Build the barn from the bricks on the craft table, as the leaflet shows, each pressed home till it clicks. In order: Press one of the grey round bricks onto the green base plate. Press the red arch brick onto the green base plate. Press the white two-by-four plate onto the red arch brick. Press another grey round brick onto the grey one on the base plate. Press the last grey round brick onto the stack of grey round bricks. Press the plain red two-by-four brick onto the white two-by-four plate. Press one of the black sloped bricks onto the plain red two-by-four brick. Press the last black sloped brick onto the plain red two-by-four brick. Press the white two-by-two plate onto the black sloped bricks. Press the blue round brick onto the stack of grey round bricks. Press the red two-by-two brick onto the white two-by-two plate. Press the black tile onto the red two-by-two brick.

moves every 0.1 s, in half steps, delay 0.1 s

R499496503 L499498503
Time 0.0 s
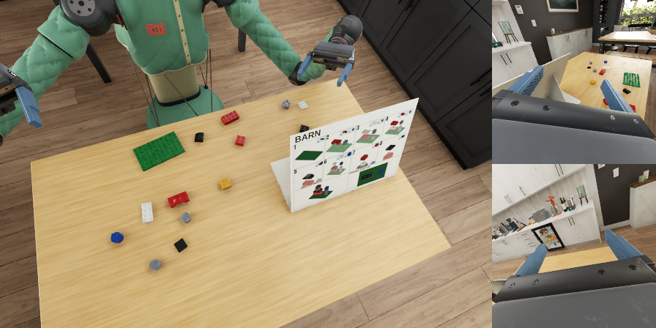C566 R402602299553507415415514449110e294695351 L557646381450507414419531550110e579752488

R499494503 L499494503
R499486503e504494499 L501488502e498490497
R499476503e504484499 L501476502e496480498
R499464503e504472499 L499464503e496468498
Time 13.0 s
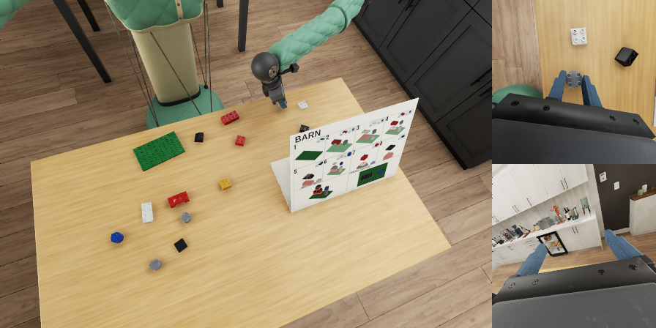C566 R402547299553507415415514449110e294640351 L542706404546589503507500400031e607650487

L412484457500538500500e491466387
L411486458500538500500e490460385
L414490460499536503500e480472396
L413490459499538503500e475464392
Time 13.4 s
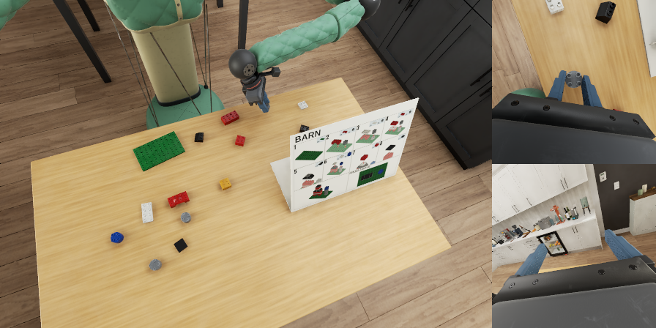C566 R402547299553507415415514449110e294640351 L524703396546589491480500402031e604643464

L412492460500538500500e472472394
L414492460500536500500e462492405
L413494459500538500500e459486405
L416494462498538501500e459466405
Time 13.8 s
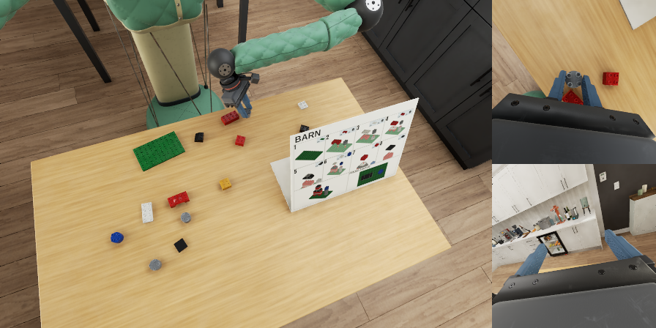C566 R401547299553507415415514449110e294640351 L506702387541589480455501411031e597639444

L414492460498538501500e458468410
L412494460501538502500e454486418
L413496461501536502500e452496426
L412496460498536501500
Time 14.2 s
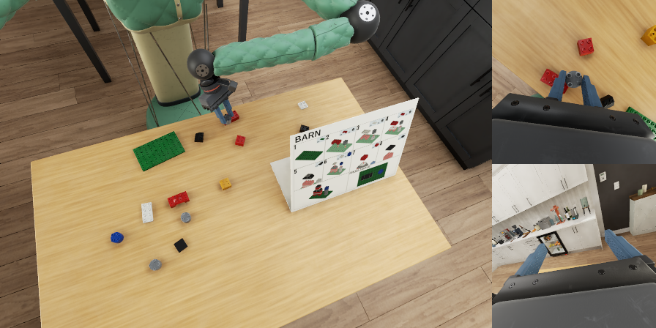C566 R401547299553507415415514449110e294640351 L487702378534589469433501426031e587635426

L412496460498538501500
L407498460500538500500e444500432
L407498460500538500500e442494433
L406498459498538501500e440494437
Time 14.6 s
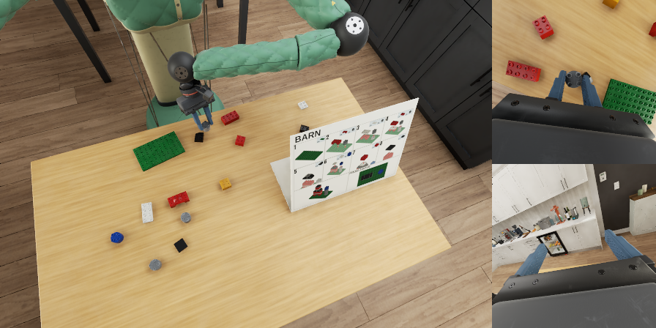C566 R401547299553507415415514449110e294639351 L468702370525589462416501446031e575634412

L405502457499536503500e440496441
L408508462499532503500e441498446
L423512469498526501500e447506456
L443514478500520500500
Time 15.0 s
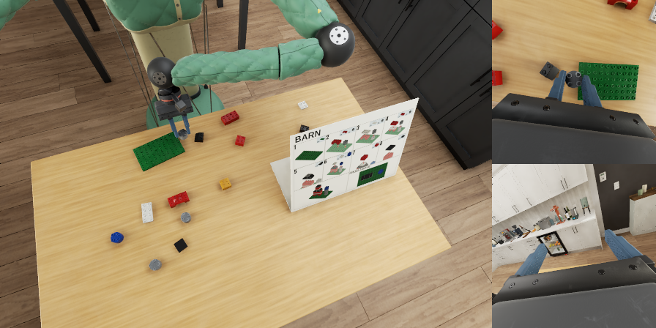C566 R401547299553507415415514449110e294639351 L449703362514589456405500469031e562633401

L466514489500512500500
L484514494498506501500
hold
L499502503
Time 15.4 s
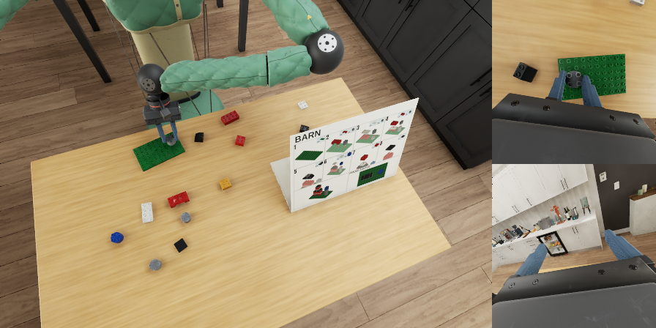C566 R401547299553507415415514449110e294639351 L443707359511589455403500476031e559635399

L501498502
hold
L501498502
hold
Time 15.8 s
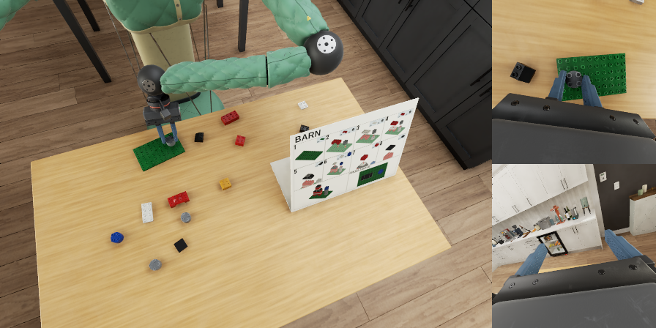C566 R401547299553507415415514449110e294639351 L442707359511589455403500476031e559636399

hold
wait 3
L499504503500498500500
L497512502500496500500
L497512502
